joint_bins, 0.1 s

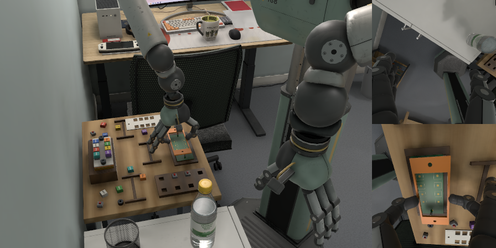R joints 85 38 -133 118 -48 -19 -171, 339 -196 856, -6 4 -100, 89 -45 -8, 49, tips 0 -35 131, 23 90 139, 0 32 132, -23 91 139. L joints -51 133 38 114 -61 15 -120, 484 309 1095, 0 0 -100, 0 -100 0, 126, tips 0 76 145, 23 -74 147, 0 -74 147, -23 -74 147. Torso joints 872. Camera 935 525 1629, -53 -60 -60, -76 65 1

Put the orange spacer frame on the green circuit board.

127 127 128 127 129 127 128 69 128 128 128 128 126 129 128 128 128 128 128 128 128 128 128 128 128 128 128 255 128 128 128 128 128 128 128 128 128 128 128 128 128
